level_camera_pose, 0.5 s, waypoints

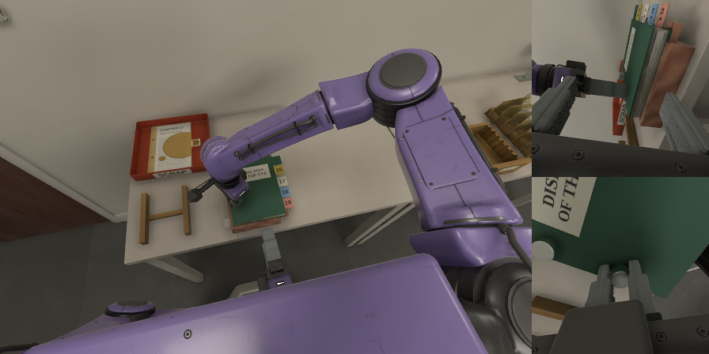R -91 609 275, 0 100 0, 73 0 -69, 20. L 6 589 150, -23 6 97, 1 100 -6, 94. Base. Head -12 60. Camera 686, 0 87 50, 100 0 0
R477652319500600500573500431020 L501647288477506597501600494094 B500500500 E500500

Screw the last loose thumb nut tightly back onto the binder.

R477652319500600500574500432032 L501647287477506597501600494094
